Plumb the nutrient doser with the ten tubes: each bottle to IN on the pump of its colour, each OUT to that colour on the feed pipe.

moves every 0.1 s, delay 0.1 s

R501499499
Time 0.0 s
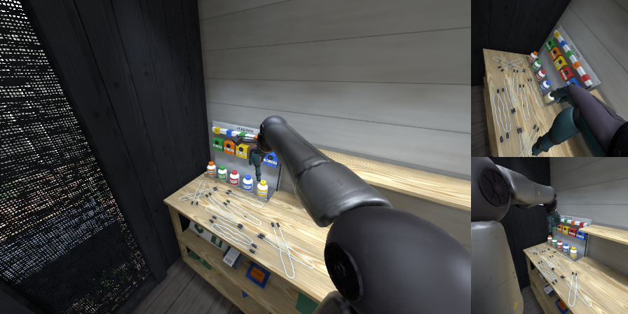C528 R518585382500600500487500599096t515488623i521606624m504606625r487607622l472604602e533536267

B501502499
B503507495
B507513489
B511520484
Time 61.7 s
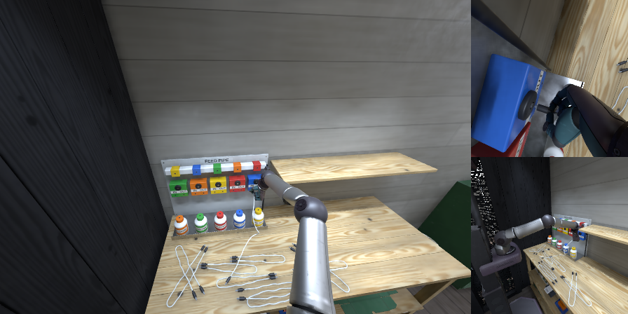C528 R523672447427557537564577508000t518541604i519554606m507545563r490543556l478542551e558598339

R496496508
R496496510
R497495511t504523484i506476482
R497495512
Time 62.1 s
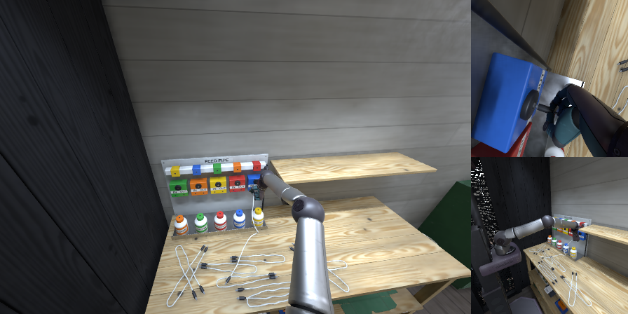C528 R522673448427557537564577507000t518541603i519554605m507545563r490543556l478542551e557599340

R498495512
R498495509
hold
hold
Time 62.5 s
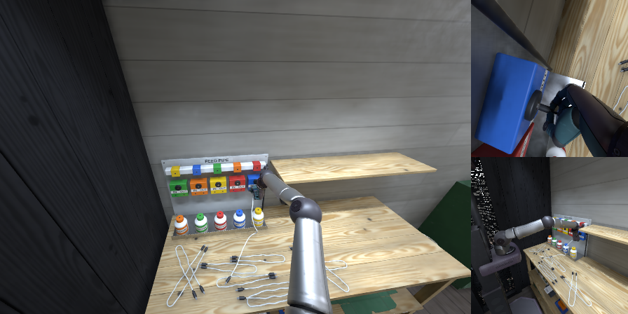C528 R522673449427557537564577507000t518541603i519554605m507545563r490543556l478542551e556601341

R498495508
R499495501t503521486i505477485
R500495494t503520487i505478486
R500495492t502513493i503485492m500499502r500500502l500499501
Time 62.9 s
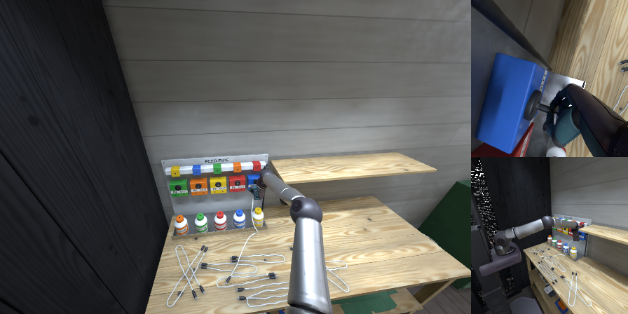C528 R522673449427557538564577507000t518541603i519554606m507545563r490543556l478542551e556600341

Rt500499501i500500499m500498507r500499504l501498505
Rt499488504i498511501m500499507r500499506l501497506
Rt499486504i498513501m499499509r500499504l501498507
R499498496500500500500t499486504i498512501m499500507
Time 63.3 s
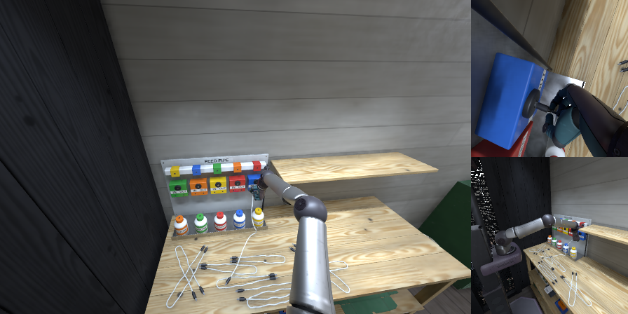C528 R522672446427556538563577508001t518535606i518560607m507544569r490542561l479539556e558597338

Rt500495499i499506500r500500502l500500502
Ri500501500m500501503l500500501
R500500499t500501498i500498500m500501502r500500502
R503497496r500500502
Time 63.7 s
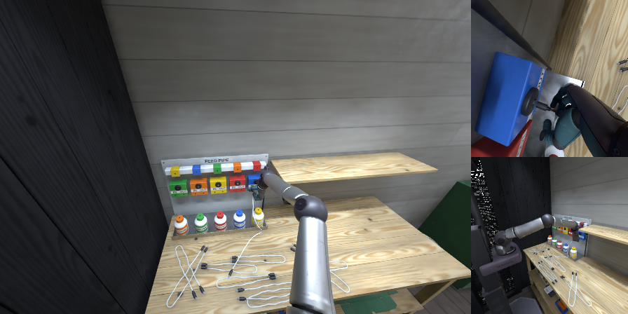C528 R522671446427557538563577508014t517527606i517568608m506543575r490541563l478539559e558596338

R508494493
R514489485r500499501
R520485476r500499501
R522484461m500500499e530467473
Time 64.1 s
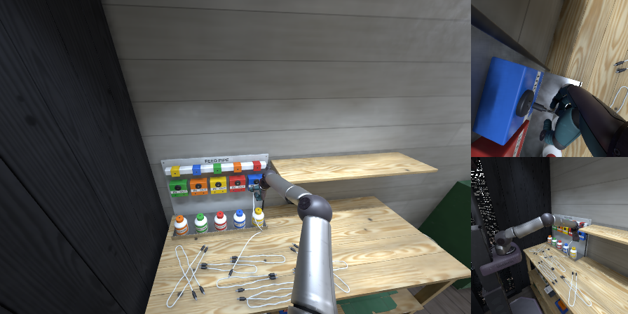C528 R525670443427557538563577508013t517527606i517567608m506544576r490541565l479539559e560594336

R522486450
R515490445502496500500
R507493446504491500500
R499498453507486499500
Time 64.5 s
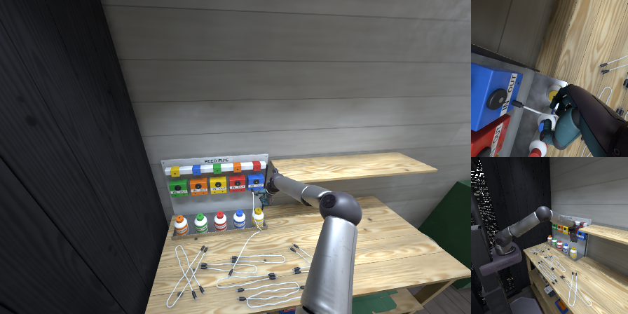C528 R531665428426556537563577510013t517527606i517567608m506544575r490540566l479539559e570582326

R496502460509482498500
R493505466510479498500e528501479
R492507468511478498500
R491509469511478499500
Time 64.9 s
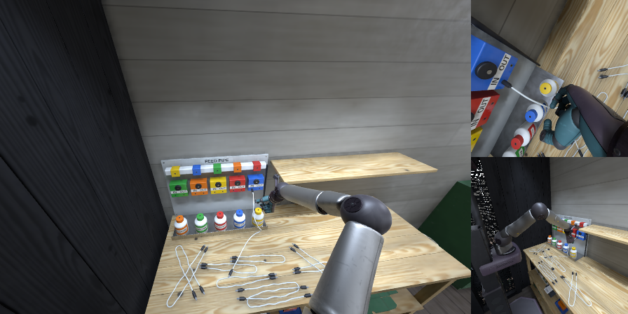C528 R530666415420554527561573531013t517527606i517567608m506544575r490540566l479539559e578576317

R490511470511478499500
R489512471511478498500
R488512472511478498500
R487513472511478498500
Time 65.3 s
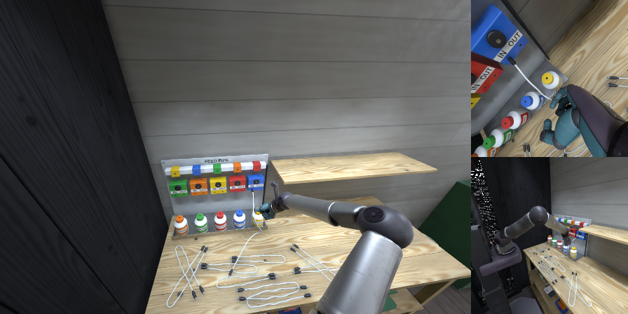C528 R526670404416553513551567554013t517527606i517567608m506544575r490540566l479539559e587580312

R486514473511478499500
R486515474511478499500
R485516474511478498500e524534492
R485516474511478498500e521534493
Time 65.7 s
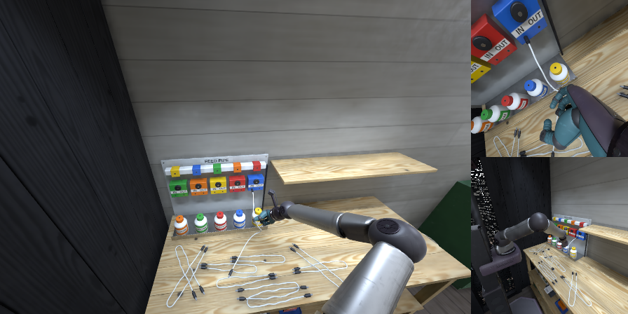C528 R522675395416554498535558573013t517527606i517567608m506544575r490540566l479539559e595588308

R485517475511478498500e520536493
R484517476511478499500
R485518476511478499500
R484518476511478498500
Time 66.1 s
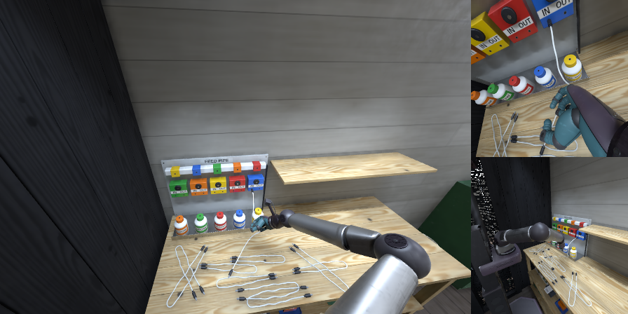C528 R517681387420557484516547587013t517527606i517567608m506544575r490540566l479539559e602600306

R484518476511479498500
R483518477511479498500
R483519477511479498500
R483520477511478498500
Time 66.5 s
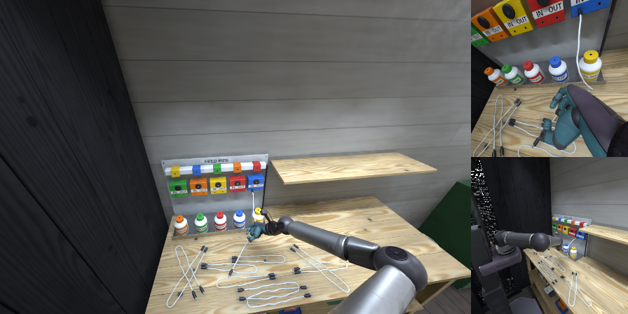C528 R512688379427562472494535593013t517527606i517567608m506544575r490540566l479539559e606612305

R483520478511478499500
R483520478511478499500e501542498
R483521479511478498500
R483521479511478498500
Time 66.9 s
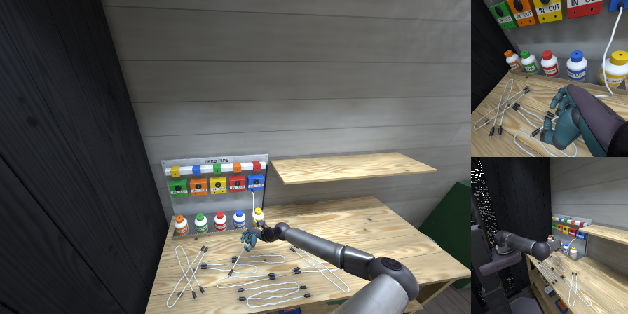C528 R507696371436567462470524593013t517527606i517567608m506544575r490540566l479539559e607625304

R483522479511478498500
R483522479511478498500
R484523479511478498500
R484523480511479498500e491529505
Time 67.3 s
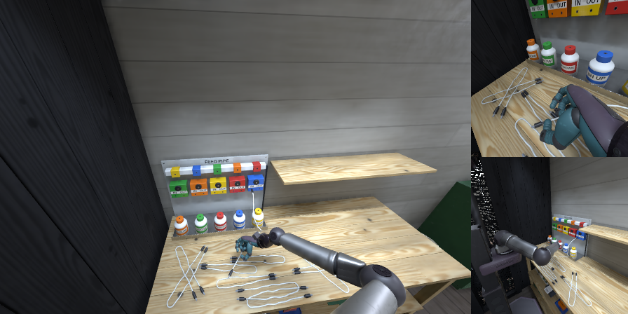C528 R501704364448574457448513584013t517527606i517567608m506544575r490540566l479539559e605636305

R484524481511479498500e490528506
R484525482511478498500e488526508
R485527483511479499500
R486533483509481499500
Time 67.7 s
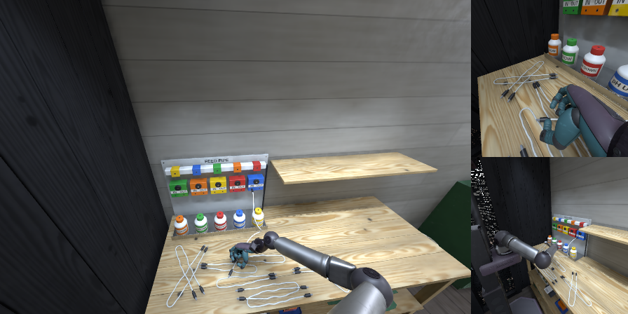C528 R497711358461581455428504570013t517527606i517567608m506544575r490540566l479539559e602644307

R487537485507485499500
R491529489505490499500
R495516494
hold
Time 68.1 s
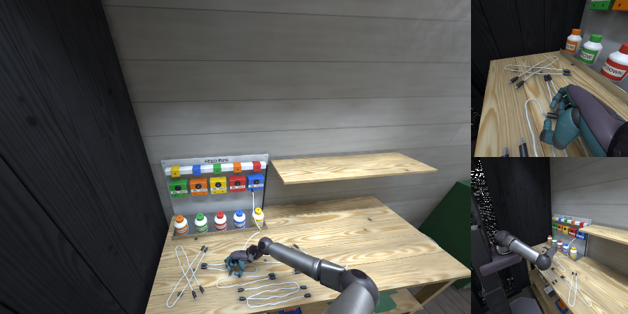C528 R493722354470584456418500557013t517527606i517567608m506544575r490540566l479539559e598651309

hold
R500500499
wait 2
R505489504498498495500e499486509
R510479509497496490500e496471519
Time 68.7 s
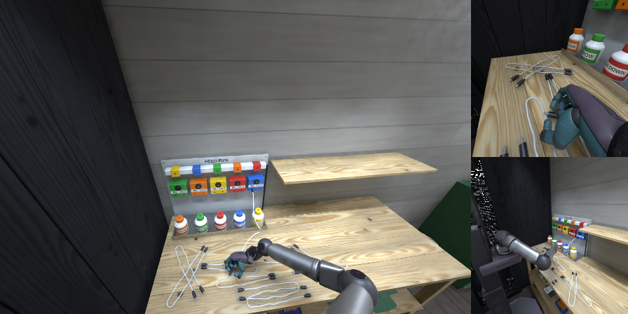C528 R493723353470585456417500556013t517527606i517567608m506544575r490540566l479539559e597652310

R516475516496495486500e492462526
R520479519495494484500
R522485521494493483500
R523492522494493483500
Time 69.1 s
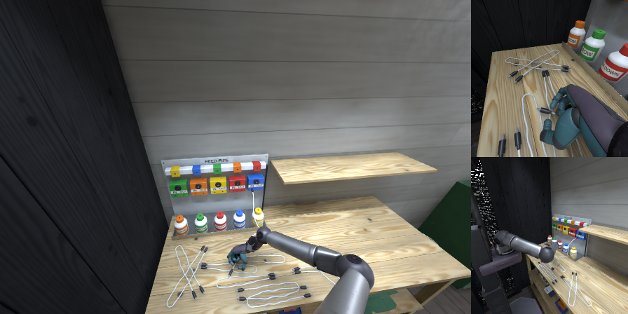C528 R499716358486586451415516551013t517527606i517567608m506544575r490540566l479539559e595642316

R521503520495493483500
R518512517495494485500
R512512511497496490500
R506507505
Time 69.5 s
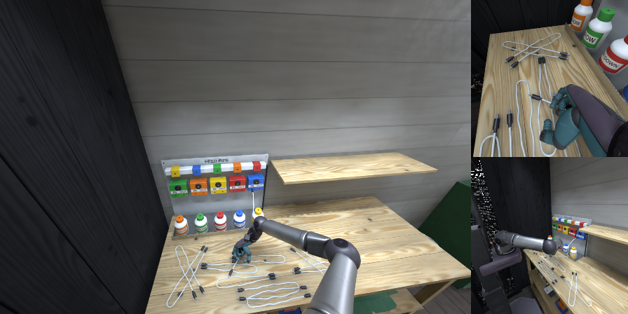C528 R507718365506583445417535543013t517527606i517567608m506544575r490540566l479539559e588634325

R502502501500499498500
hold
hold
hold
hold
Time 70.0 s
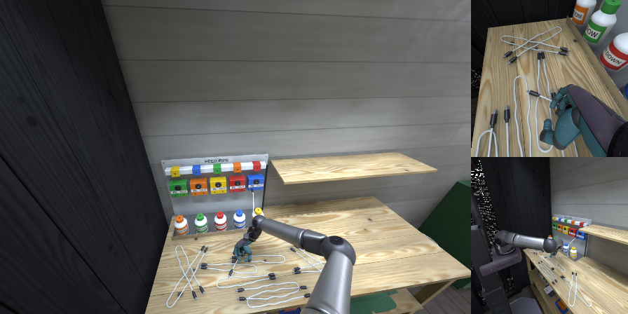C528 R508719366509583444417537542013t517527606i517567608m506544575r490540566l479539559e586633327

R500500499
hold
R499501499
hold
hold
R500499499
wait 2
Re498497502
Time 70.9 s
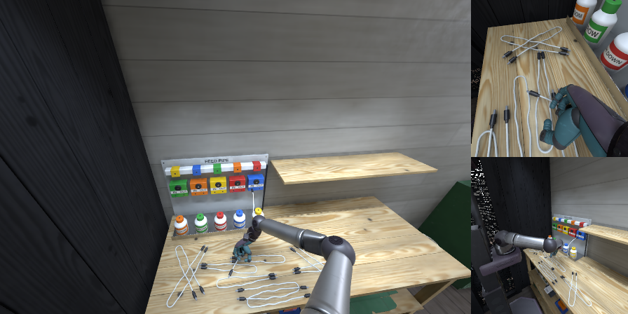C528 R508719366509583444417537542013t517527606i517567608m506544575r490540566l479539559e585633328

Re495484506
Re489470511
Re485464514
R500499499
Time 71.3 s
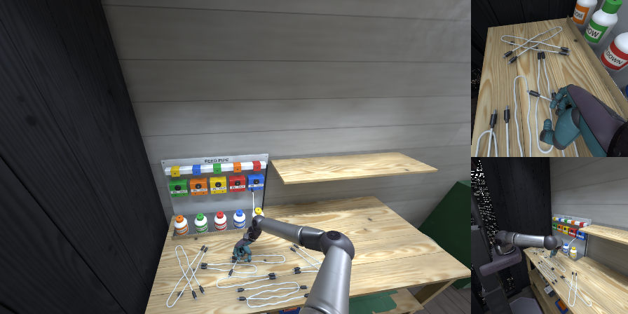C528 R508719366509582444417537541013t517527606i517567608m506544575r490540566l479539559e584629329

R499505498
R497517496
R495526494
R496526495e483498512
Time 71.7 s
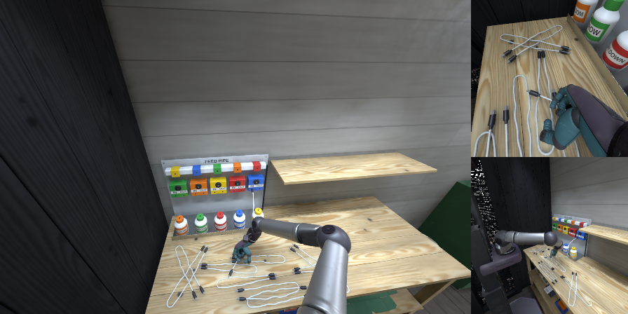C528 R507722365509583444417537542013t517527606i517567608m506544575r490540566l479539559e581624332

R494519498e481494512
R487510506
R478507511500501499500i499504501
R471506514i498507502r500500501
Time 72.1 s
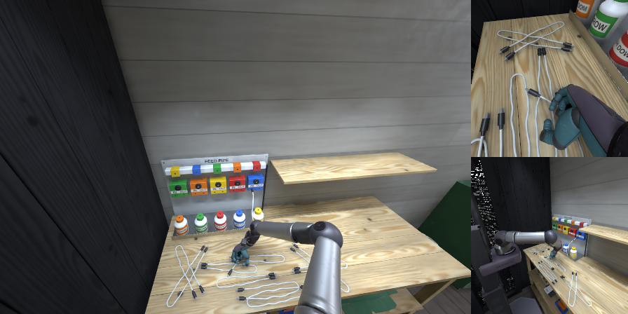C528 R504727366508583445417536542010t517527606i518561606m506543574r490540565l479539559e576623335

R471502512i498508503
R480495507i498508503r499500501
R489489501499500501500i498509503e499500502
R496489493501500508500i498507502e519506490
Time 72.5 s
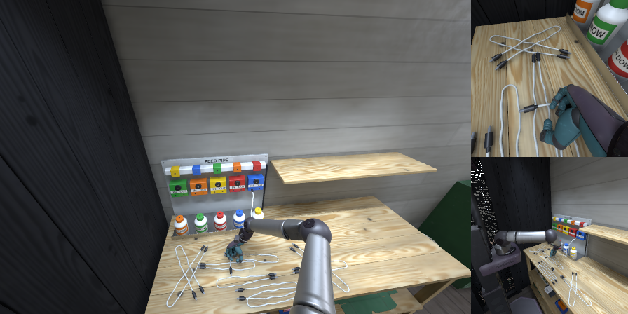C528 R497726370508583445417537543013t517527606i517566608m506544575r490540566l479539559e569624339

R500491487503500515500i499504501
R502494484505501520500i500498499
R501496483505501522500i500496499
R500496483505501522500i501496499
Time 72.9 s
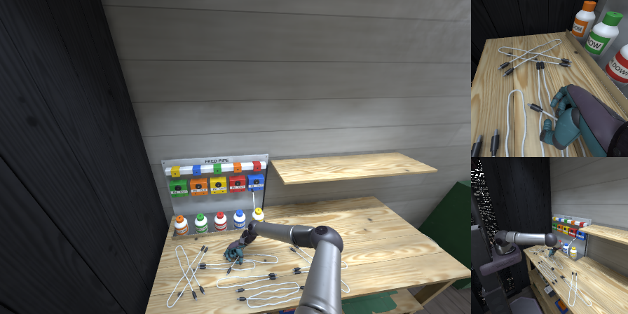C528 R496724366494585448413521544015t517527606i517570609m506544575r490540566l478539559e577628334

R500497486505501519500r501500500
R500498491504501513500
hold
hold
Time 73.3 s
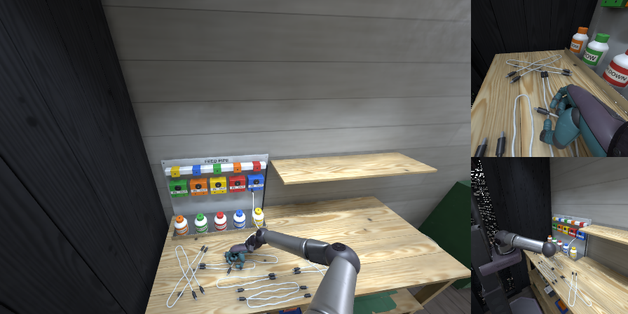C528 R495724362477585453411501545013t517527606i517567608m506544575r490540566l478539559e588638324

hold
R500499499
hold
hold
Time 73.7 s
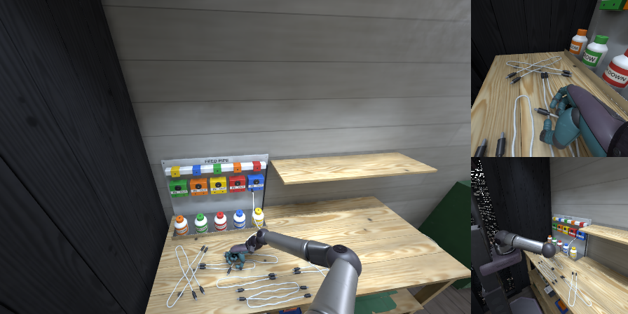C528 R495724362476585453411500545013t517527606i517567608m506544575r491540566l479539559e589639323

hold
R500499499
hold
hold
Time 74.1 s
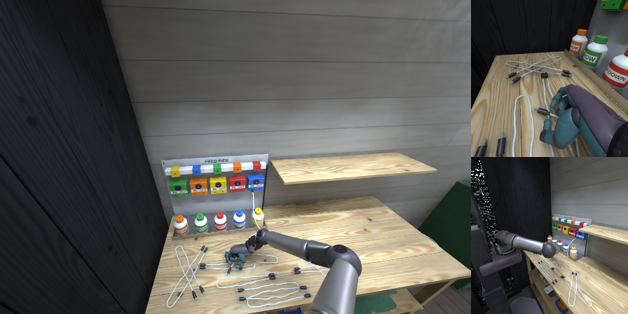C528 R495724362476585453411500545013t517527606i517567608m506544575r491540566l479539559e589639323

hold
hold
R491508495501500499500
R483517491502500499500
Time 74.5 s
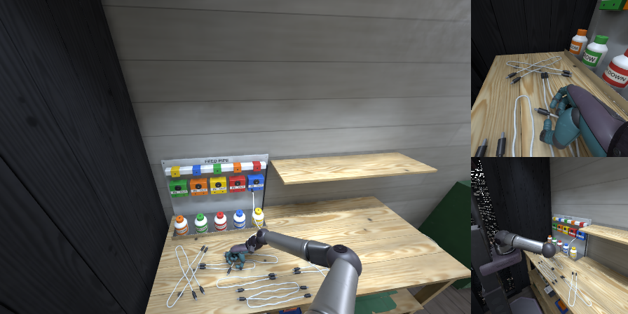C528 R495724362476585453411500545013t517527606i517567608m506544575r491540566l479539559e589639323

R482521490502499499500
R489519492
R496513496
R499507497
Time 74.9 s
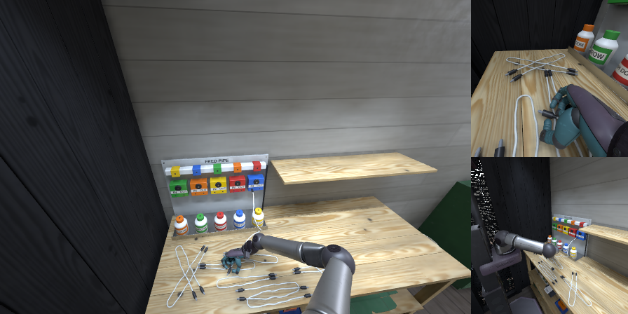C528 R490730360477586454411500545013t517527606i517567608m506544575r491540566l479539559e587642325

Ri500499500
hold
Rt500504500i500496500
hold
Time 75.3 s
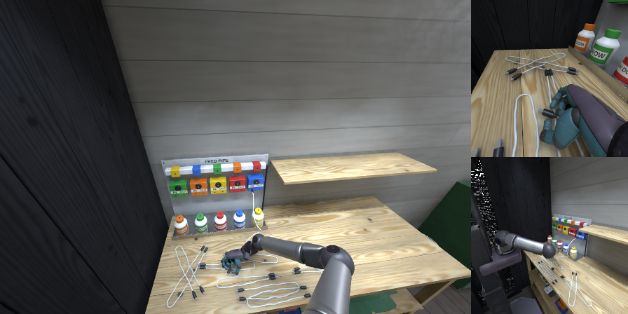C528 R490731360477586455411499545013t517527606i518567607m506544575r491540566l479539559e586643325

Rt500504500i499500500
hold
Rt500502500
Ri500501501
